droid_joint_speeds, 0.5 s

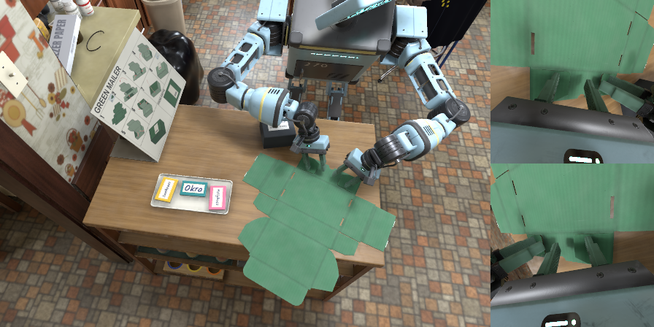R joints 119 28 -88 105 71 -68 97, 554 -22 894, 35 32 -88, -22 -89 -41, 48. L joints 108 30 -71 86 91 -76 30, 591 70 894, 8 -47 -88, -41 -82 40, 48. Torso joints 350. Base. Camera 1161 -164 1879, -51 -9 -86, -16 99 -2

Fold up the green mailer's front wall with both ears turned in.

[-0.01, 0.12, 0.02, -0.02, 0.35, 0.13, -0.82, 0.57, -0.02, 0.18, -0.07, 0.61, -0.40, 0.12, 1.08, 0.56, -0.001, 0.000, 0.000, 0.000]
